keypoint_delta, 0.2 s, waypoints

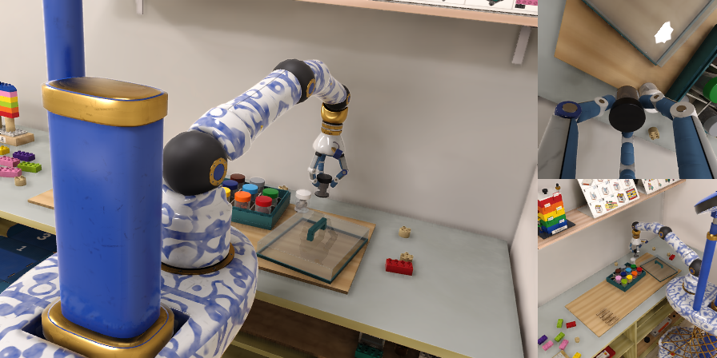R 211 512 1338, 0 100 1, -93 -1 37, 38, tips 0 -27 145, 23 13 145, -23 13 145. Base. Camera 625, 3 36 93, 100 -10 0

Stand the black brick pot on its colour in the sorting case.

R459476512484500499514500496t500517493i477487489m523487488 B500500500
